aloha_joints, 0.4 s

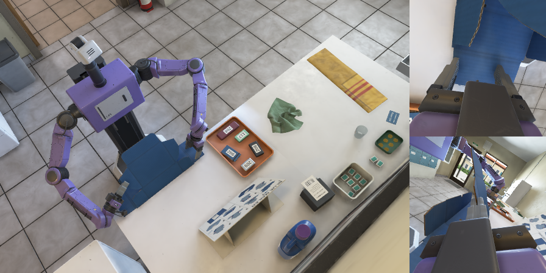R joints 47 50 121 69 27 -120 -103, 480 -210 123, -32 93 19, 73 12 67, 2. L joints 95 53 71 97 -53 -73 -32, 519 188 18, 0 -34 -94, -100 -1 0, 77. Torso joints 738. Base. Camera 1273 -177 1637, -42 26 -87, 64 77 -8
[1.651, 0.922, 1.243, 1.690, -0.916, -1.269, -0.559, 0.82, 0.821, 0.880, 2.120, 1.212, 0.479, -2.097, -1.796, 0.02, 0.738, 0.000, 0.000, 0.000]

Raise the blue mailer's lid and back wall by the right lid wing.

[1.620, 0.911, 1.237, 1.670, -0.933, -1.241, -0.589, 0.82, 0.893, 0.843, 2.035, 1.125, 0.559, -1.690, -1.458, 0.00, 0.737, 0.000, 0.000, 0.000]
